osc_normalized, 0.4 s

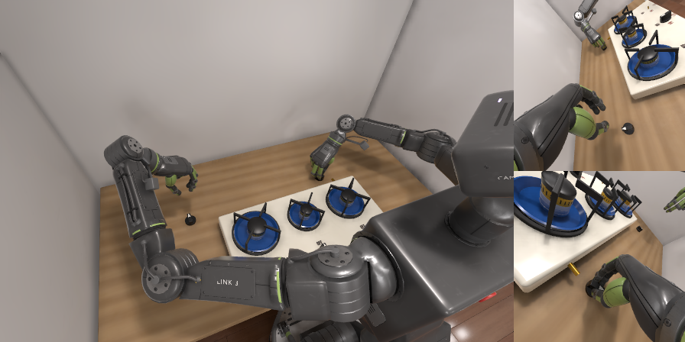R 492 -97 23, 0 0 -100, -33 94 0, 7, tips 15 36 124, 24 59 125, 6 59 125, -10 42 56, -22 42 51. L 473 429 179, 0 0 -100, -25 97 0, 20, tips 15 -29 125, 24 -64 125, 6 -65 125, -10 -40 66, -22 -39 60. Base. Camera -42 421 799, 61 -27 -74, -37 -93 3

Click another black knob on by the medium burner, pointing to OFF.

[-0.001, -0.003, 0.044, 0.000, 0.000, 0.000, 1.00, 0.000, 0.000, 0.000, 0.000, 0.000, 0.000, 0.000, 0.000, 0.000, 0.000, 0.000, 0.000, 0.000, 0.000, 0.000, 0.004, -0.020, 0.046, -0.002, 0.003, 0.027, 0.59, 0.000, 0.000, 0.000, 0.000, 0.000, 0.000, 0.000, 0.000, 0.000, 0.000, 0.000, 0.000, 0.000, 0.000, 0.000, 0.000, 0.000, 0.000]
